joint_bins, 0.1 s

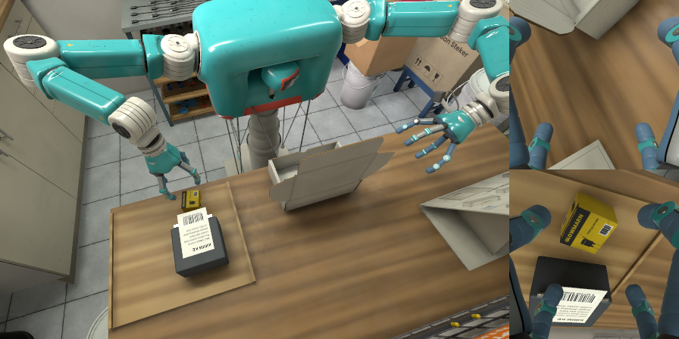R joints 79 104 -70 133 102 -69 -15, 365 -353 912, 18 14 -97, 44 88 21, 87, tips 0 -50 123, 50 0 123, 0 50 123, -50 0 123. L joints 77 80 -69 94 142 -67 20, 484 263 950, -1 -74 -67, -100 0 2, 117, tips 0 65 123, 65 0 123, 0 -65 123, -65 0 123. Torso joints 334. Base. Camera 741 -234 1488, -51 12 -85, 29 96 -4

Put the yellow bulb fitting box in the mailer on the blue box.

125 118 126 131 108 126 145 162 128 132 128 123 128 128 128 124 128 132 128 128 128 127 128 127 128 128 128 239 128 128 128 128 128 128 128 128 128 128 128 128 128 128 128 128
